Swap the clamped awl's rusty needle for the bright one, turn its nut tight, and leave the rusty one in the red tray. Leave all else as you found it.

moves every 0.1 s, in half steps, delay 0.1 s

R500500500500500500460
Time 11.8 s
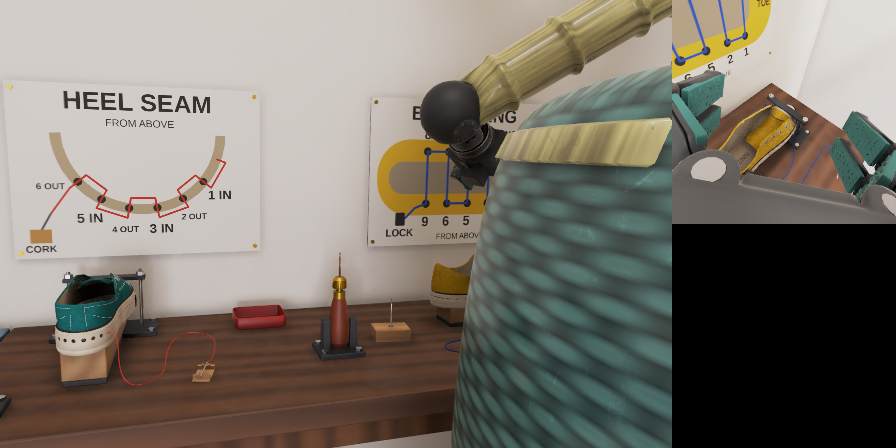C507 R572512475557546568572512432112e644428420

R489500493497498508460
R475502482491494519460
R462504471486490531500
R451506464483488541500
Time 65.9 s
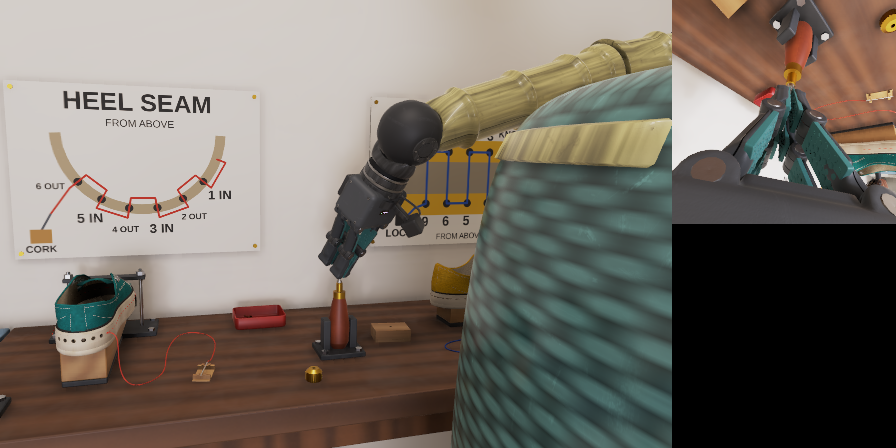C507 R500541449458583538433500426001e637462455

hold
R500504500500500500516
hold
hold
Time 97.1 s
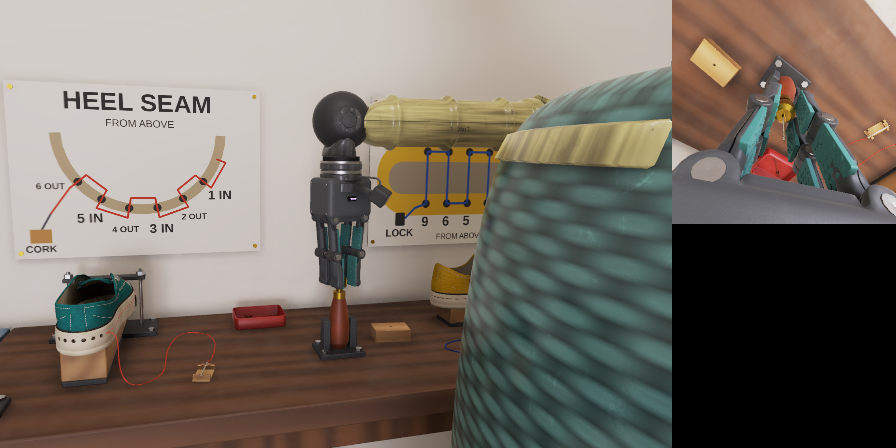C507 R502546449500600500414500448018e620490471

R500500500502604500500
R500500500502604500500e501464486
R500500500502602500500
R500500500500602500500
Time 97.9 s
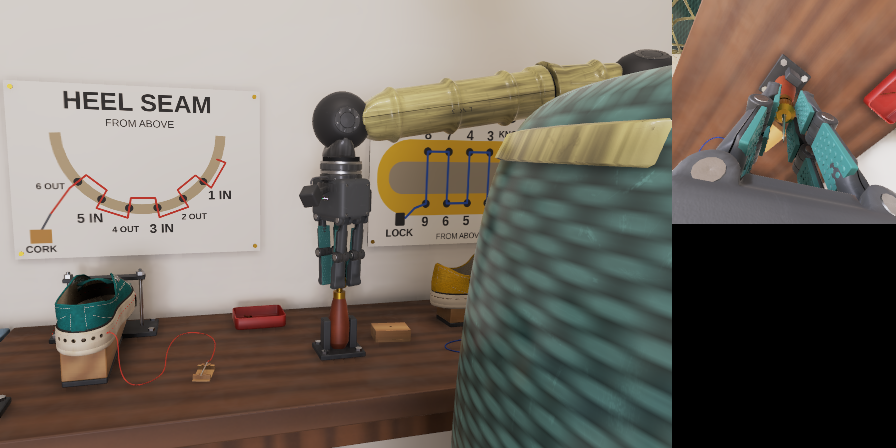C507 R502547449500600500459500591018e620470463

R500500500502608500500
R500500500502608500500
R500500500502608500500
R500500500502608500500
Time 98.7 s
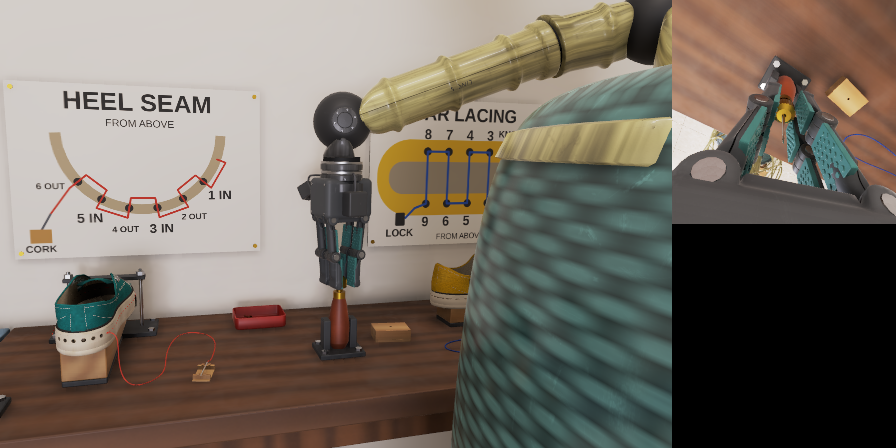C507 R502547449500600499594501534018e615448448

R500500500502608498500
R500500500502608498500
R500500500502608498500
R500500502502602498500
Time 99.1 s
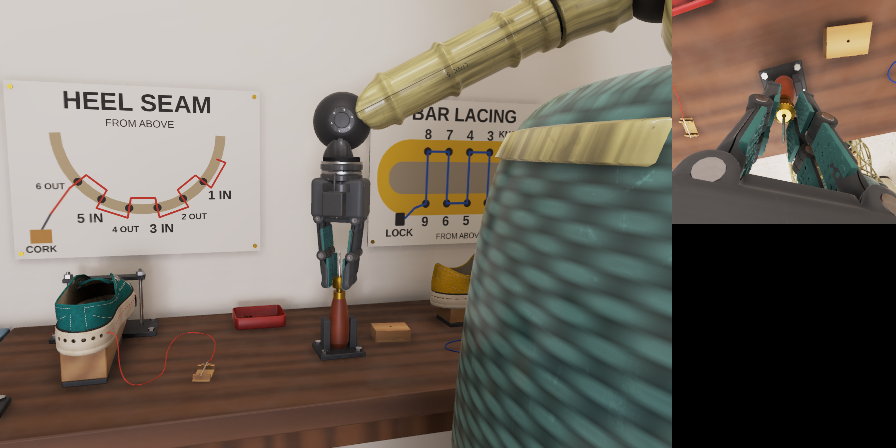C507 R502547449500600499589500454018e609436436

R500500502502586500500
R500500502502564500500
R500500502502534498500
hold
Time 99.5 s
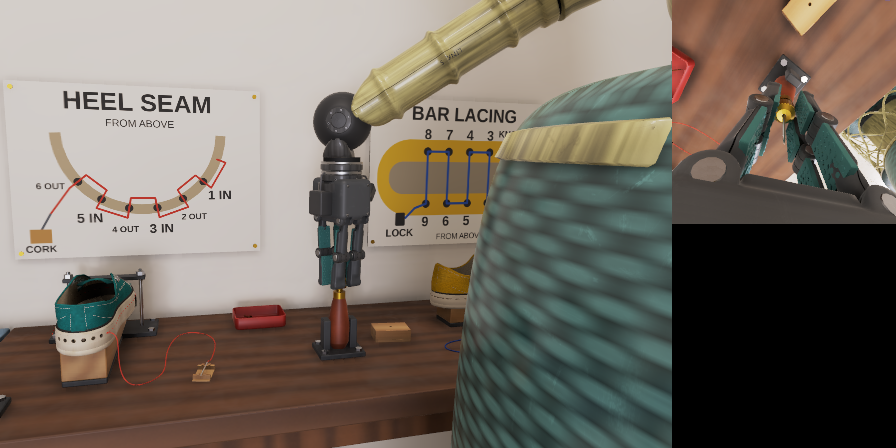C507 R502547449500600500557500418018e604429428

hold
R500500502500498500513
hold
hold
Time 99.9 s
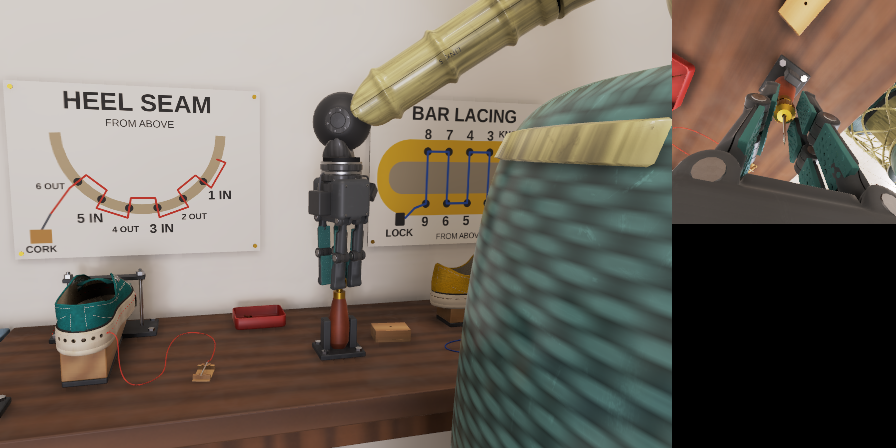C507 R502547449500600499556500417030e604429428

hold
hold
R500500498500480500500
R500500498500452500500
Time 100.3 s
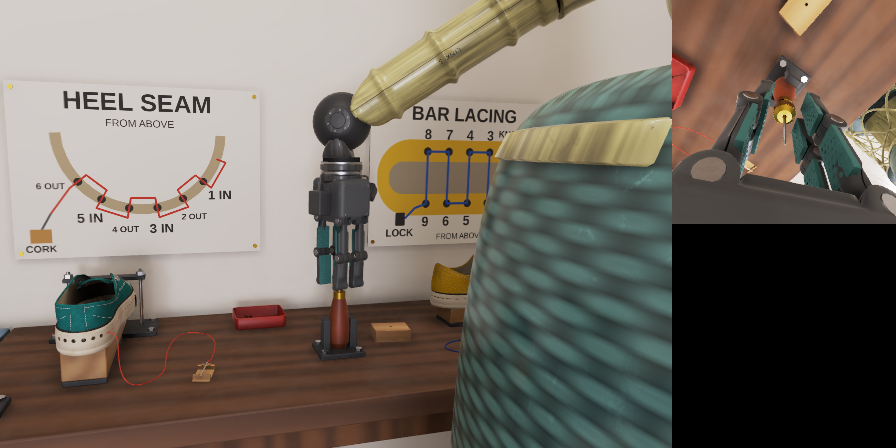C507 R502547449500600500558500419031e604429428

R500500500500424500500
R500500502500404500500
R500500500500394500500
R500502500500392500500
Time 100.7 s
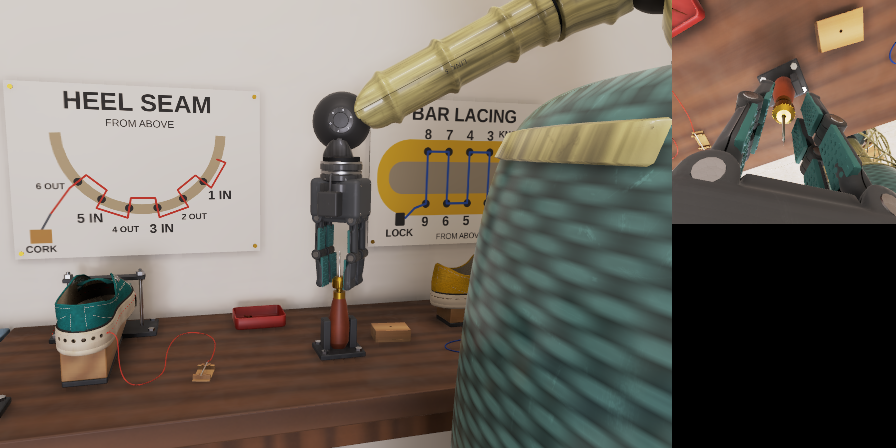C507 R502547449500600500595500467031e610436437

R500502500500392500500
R500500498500392498500
R500500498498392498500
R500500500498392500500
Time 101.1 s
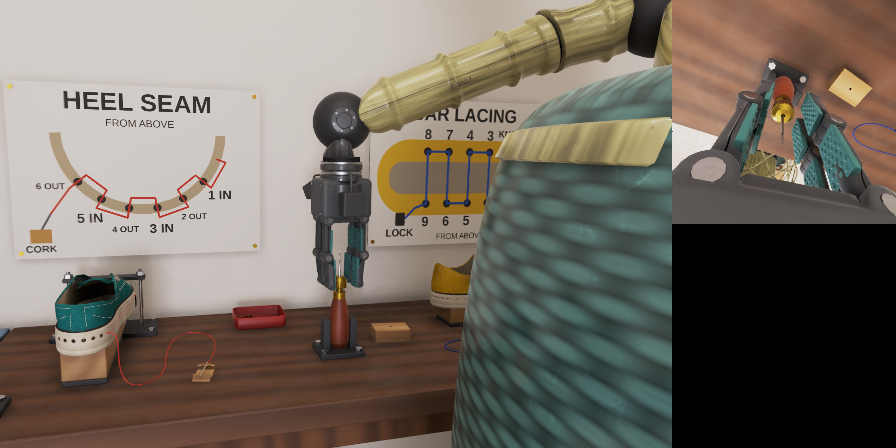C507 R502547449500600500583500556031e616452451

R500502500498394500500
R500502498500394500500
R498500500500392500500
R500500500500392500500
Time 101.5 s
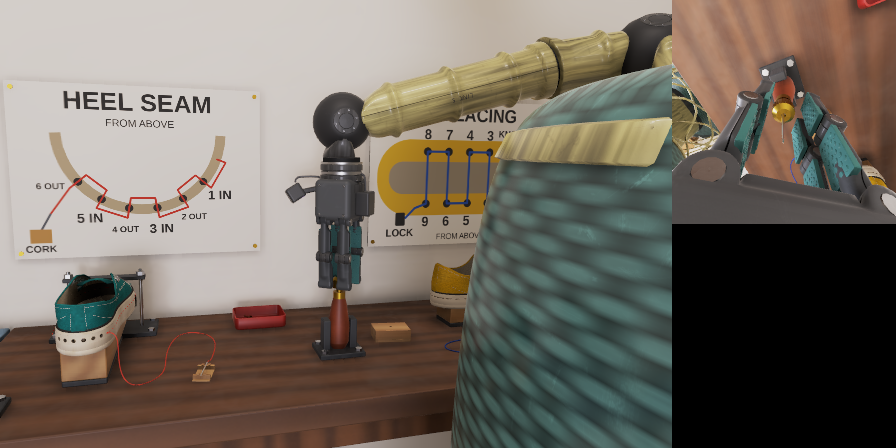C507 R502547449500600500515500599031e619464459

R500500500500392498500
R500500498500392498500
R498500498498392500500
R500502500498392500500
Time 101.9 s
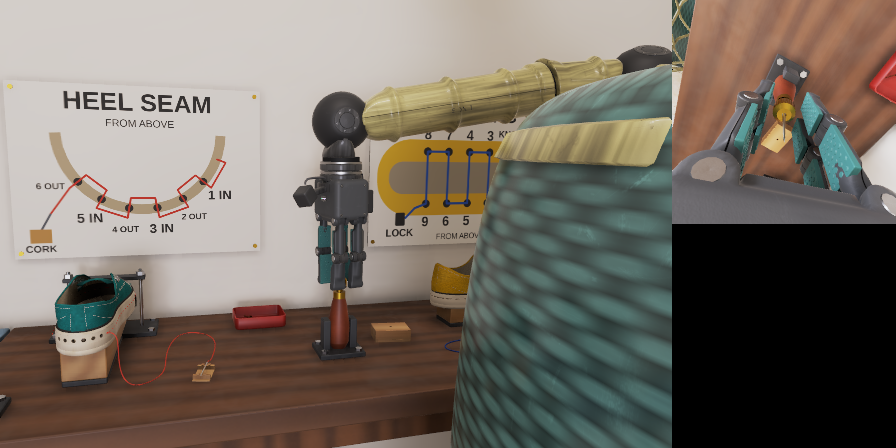C507 R502547449500600500446500584031e620471463

R500502500500394500500
R498500498500396498500e498544520
R498500498500398498500
R500502500500398500500
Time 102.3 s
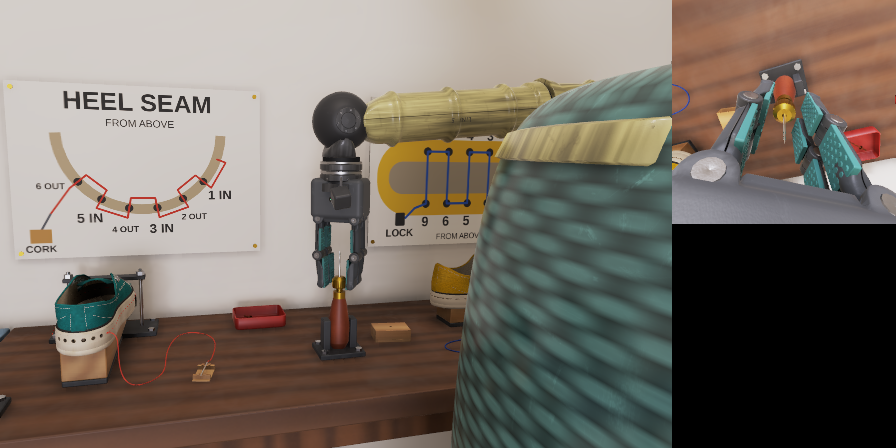C507 R501547449500600500401500511031e620483469

R500500500498396500500
R500498500500396500500
R500500500500398498500
R500500498500398498500e495538512
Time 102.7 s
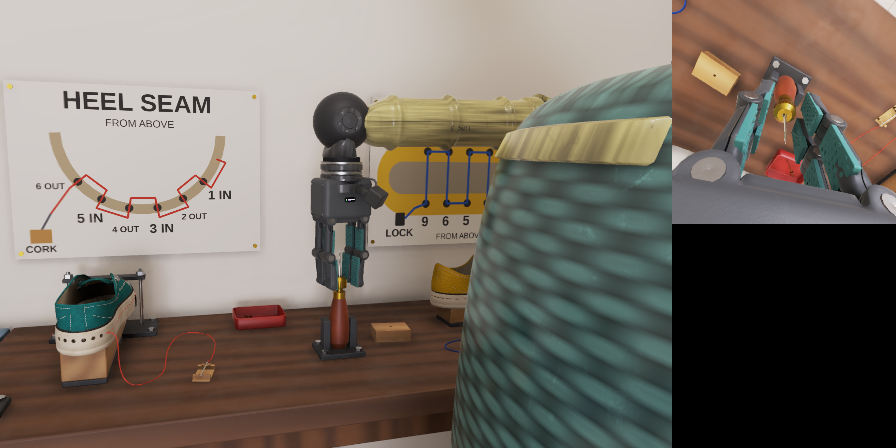C507 R502547449500600500422500437031e620491472

R498500500500404500500
R500502500500418500500
R500500500500438500500
R498500498500468500500
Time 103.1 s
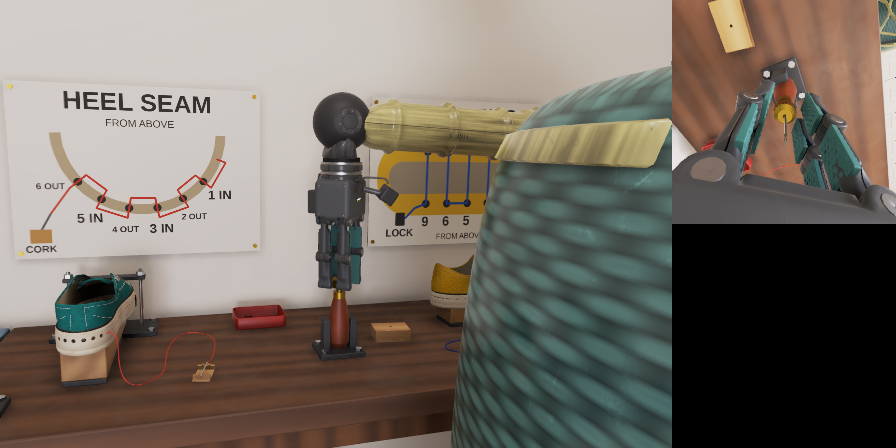C507 R502547449500600500473500404031e619497474

hold
hold
R500500500500502500477
hold
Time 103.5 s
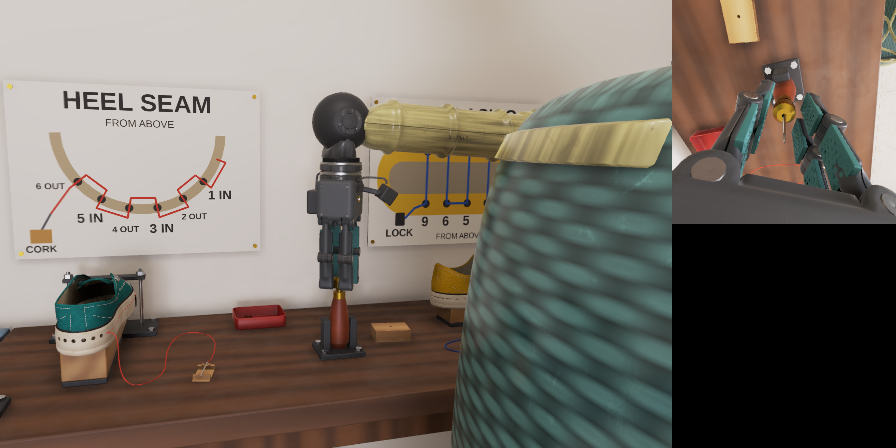C507 R501547449500600500477500403031e619497474

hold
R500498500
R500498500500510500500
R500498500500536500500
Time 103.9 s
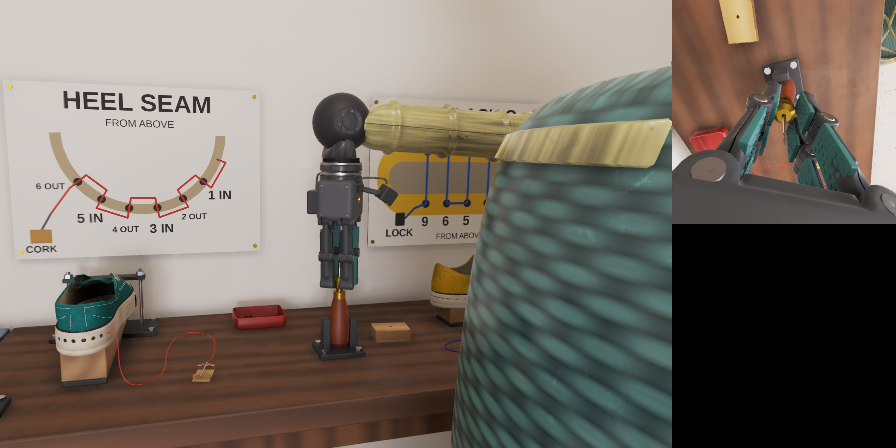C507 R501547449500600500474500404019e619497474

R500498500500564500500
R500498500500586500500e504478494
R500498500500598500500
R500498500500602500500
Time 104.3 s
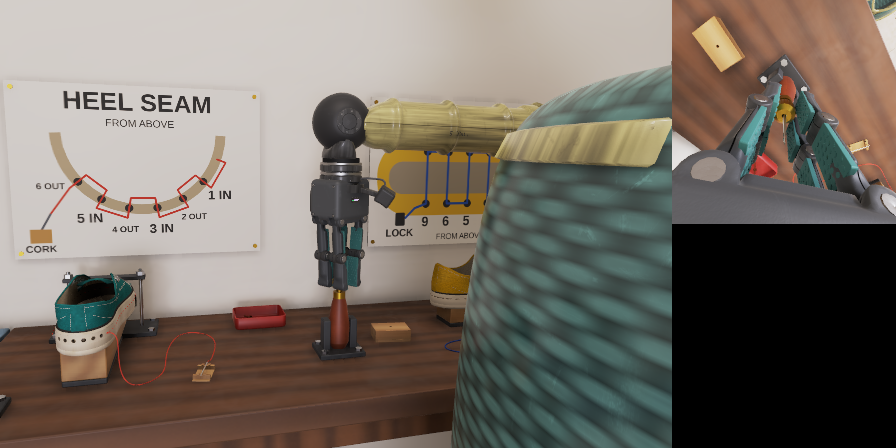C507 R502547449500600500430500429019e619494473

R500498500502602500500
R500498500502602500500
R500498500502604500500e501464486
R500498500502604500500
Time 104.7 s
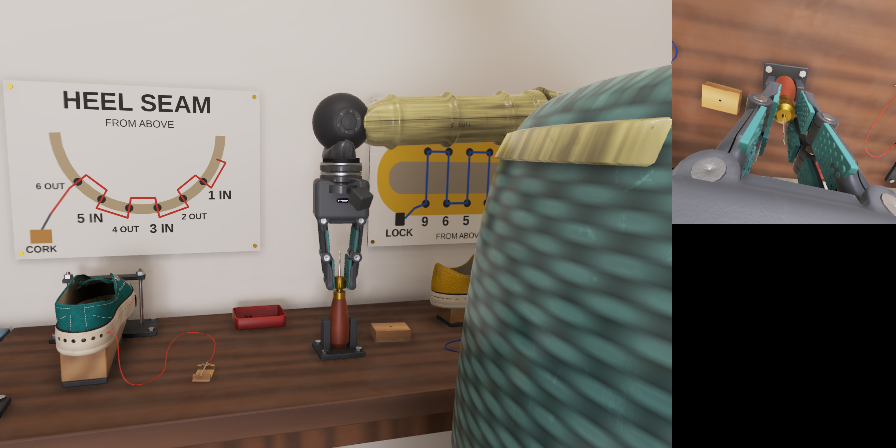C507 R502547449500600500400500509019e620484469

R500498500502602500500
R500498500502602500500
R500498500502602500500
R500498500502604500500e496460480
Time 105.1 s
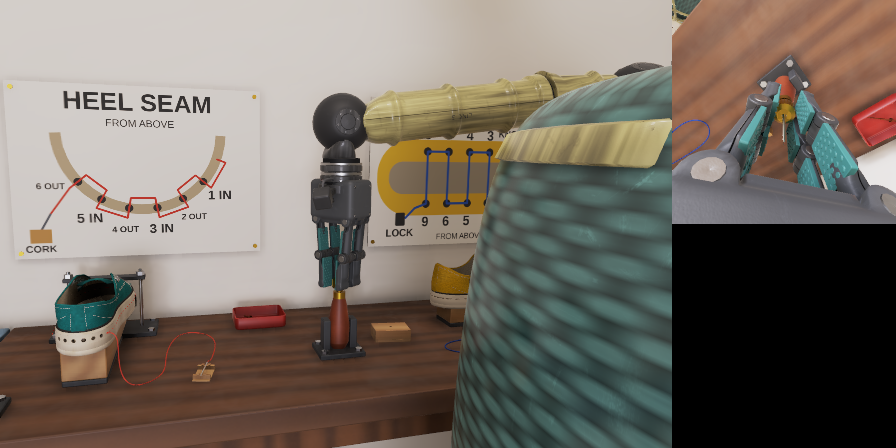C507 R502547449500600500435500576019e620475465

R500498500502608500500
R500498500502608500500
R500498500502608500500
R500498500502608500500
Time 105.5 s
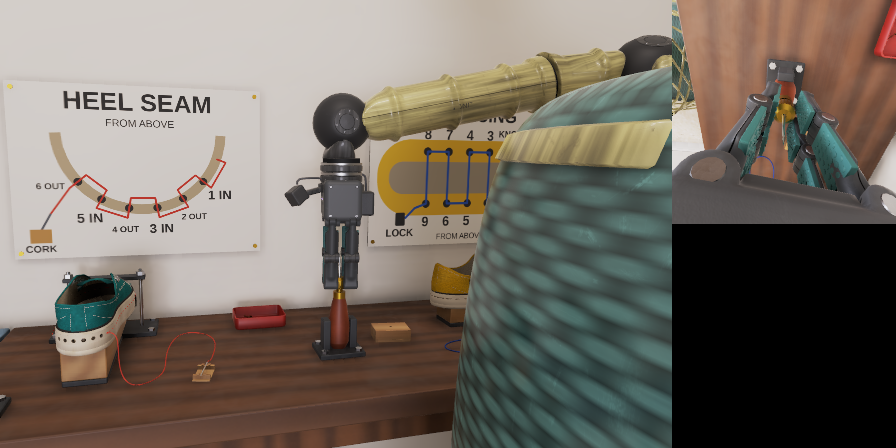C507 R502547449500600500511501599019e619465460

R500498500502608500500
R500498500502608500500
R500498500502610500500
R500498502502610500500
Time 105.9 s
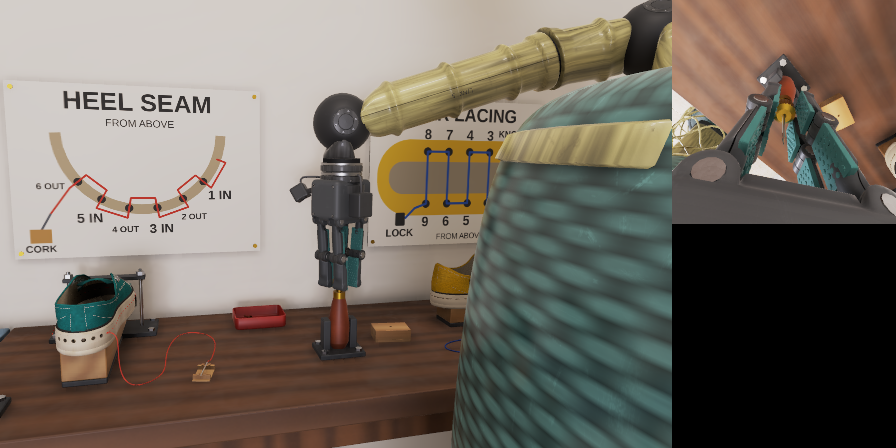C507 R502547448499600500580501560019e617454452

R500498502502610498500
R500498500502610498500
R500498500502612500500
R500498500502614500500e474444448
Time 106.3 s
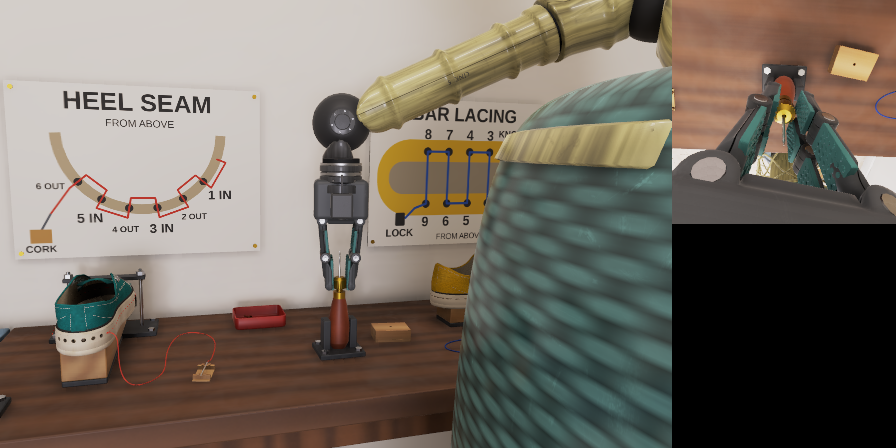C507 R502547449500600500599500484019e612441442

R500498502502614500500
R500498502502598500500
R500498502500578500500
R500498502500550500500
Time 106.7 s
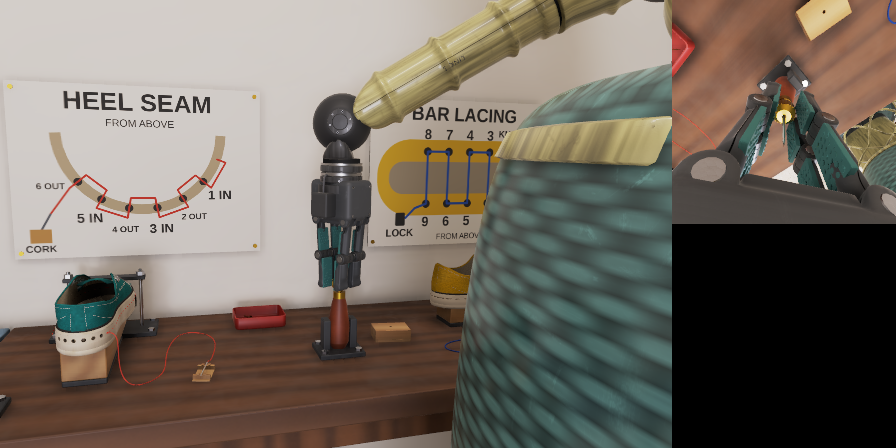C507 R502547449500600500569500428019e608434434

R500498500502520498500
hold
hold
R500498502500518500500
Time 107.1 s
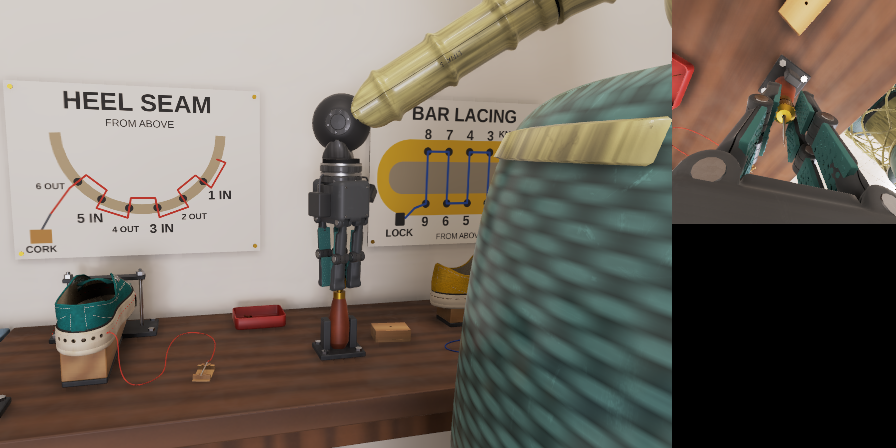C507 R502547449500600500557500418018e605430430

R500498502500532500500
R500498502502524500500
hold
hold
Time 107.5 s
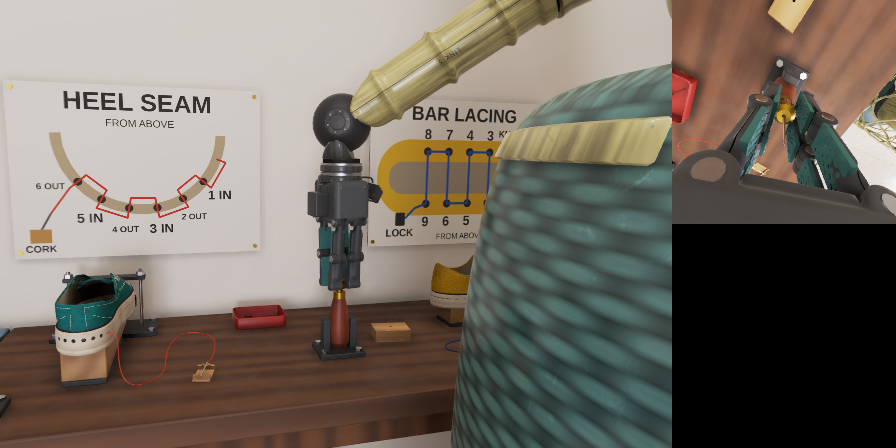C507 R502547449500600500544500410018e604428427

R500498502500502500531
hold
hold
hold
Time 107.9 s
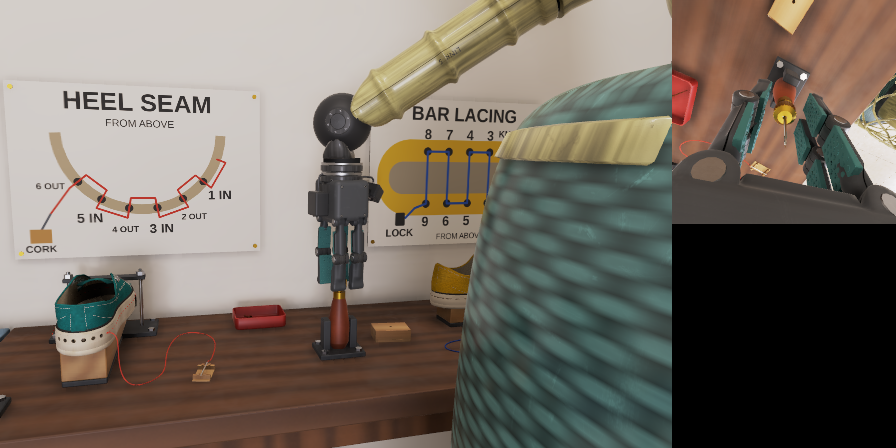C507 R502547449500600500543500410050e604428427

R500496498
R500480498
R500460498
R502440498502498500500
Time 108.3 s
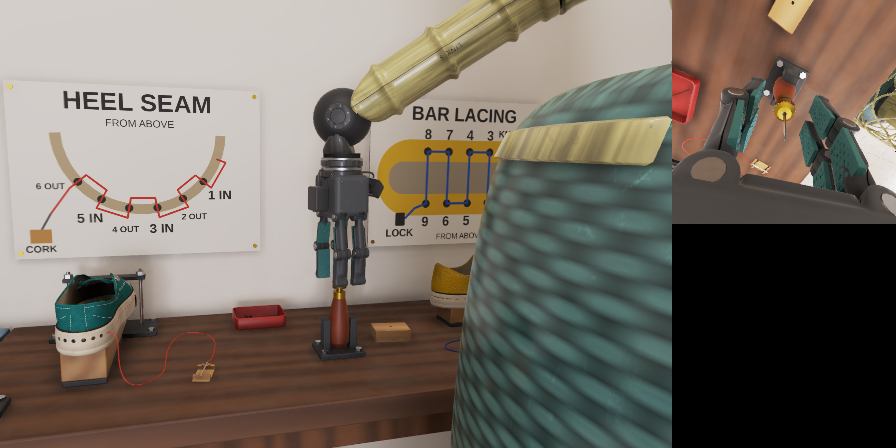C507 R502543449500600500543500410049e605427425

R504428496504492504500
R513430487513476511500
R524442478521462518500
R530452472530454522500
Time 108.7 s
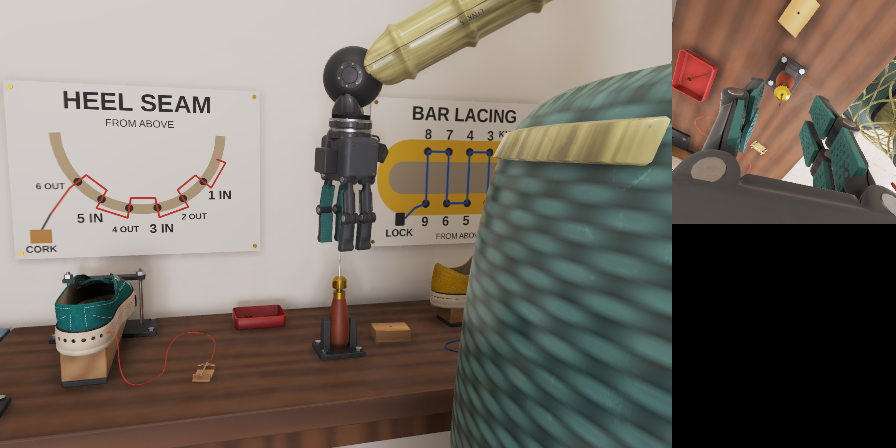C507 R505528446491599509557512419049e618422419

R530460472534450521500
R530462472535450517500
R530464472535454513500e598514491
R524470476531462512500e590532517
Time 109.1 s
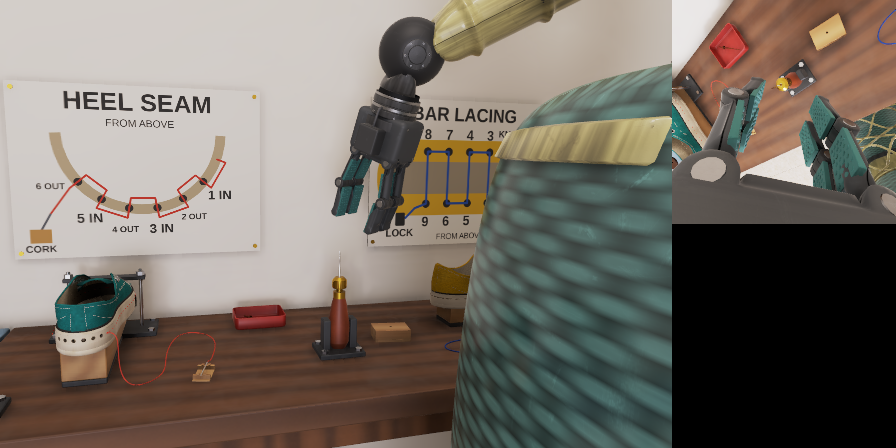C507 R510520441473593526577537448049e634420412

R519480487525474508500e568532521
R507488491514486503500
hold
hold
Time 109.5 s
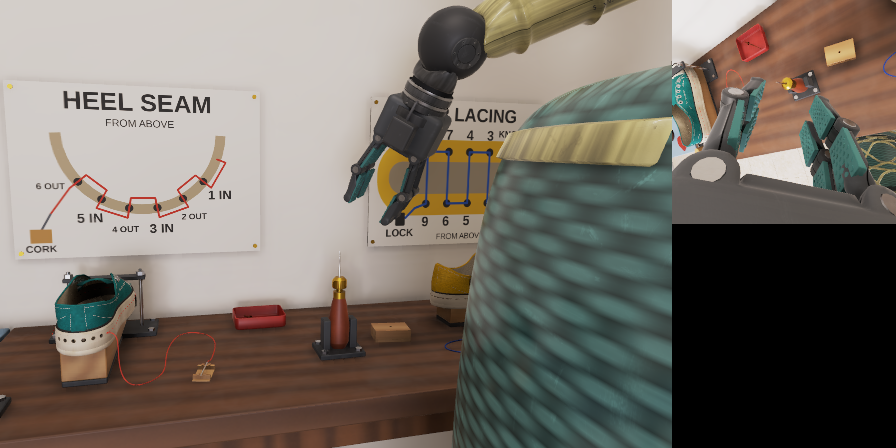C507 R514516438463586534582548468049e648425415

R500502502498500500500
hold
hold
hold
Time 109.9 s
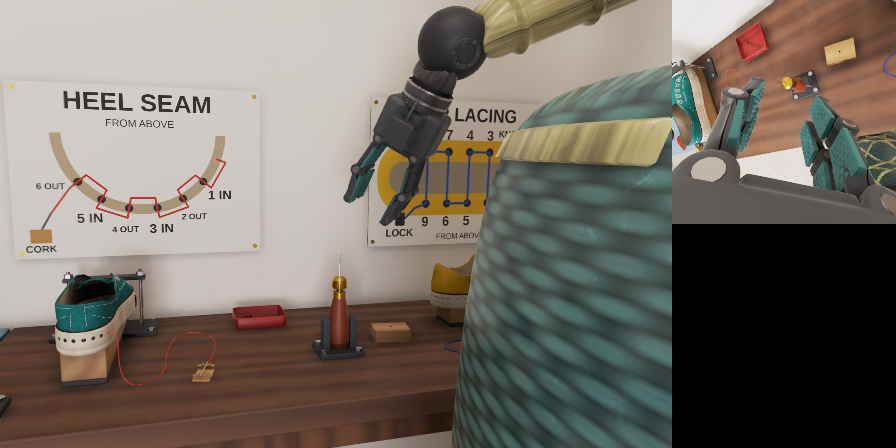C507 R514516438463587533582548467049e649426415

hold
hold
hold
hold
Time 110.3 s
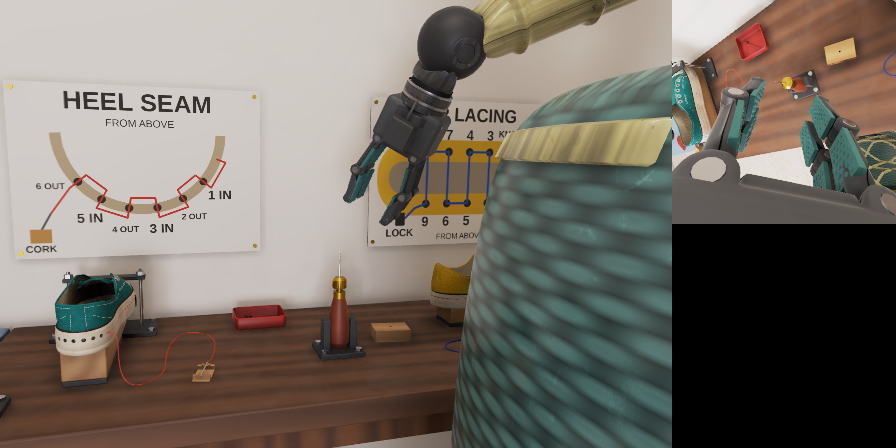C507 R514516438463587533582548467049e649426415

hold
hold
hold
hold
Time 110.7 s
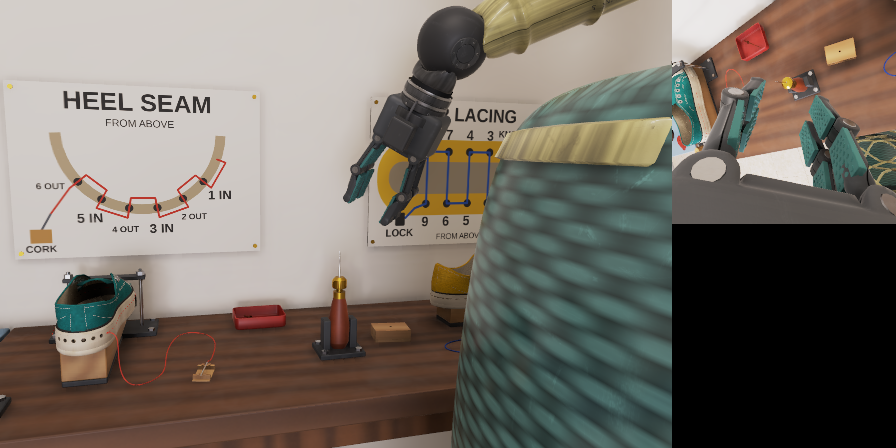C507 R514516438463587533582548467049e649426415

done
